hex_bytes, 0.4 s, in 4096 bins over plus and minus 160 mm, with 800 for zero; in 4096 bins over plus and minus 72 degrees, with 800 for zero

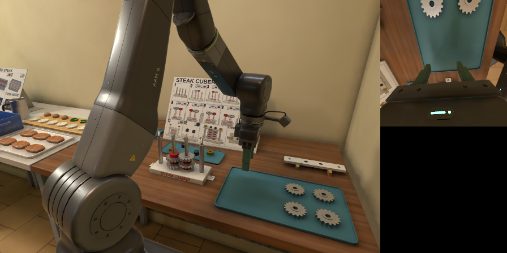R 172 353 606, -1 100 1, -39 0 -92, 66. Base. Camera 443, 0 37 93, 100 1 0

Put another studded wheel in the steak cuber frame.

C5E7768C7800800800676800800800
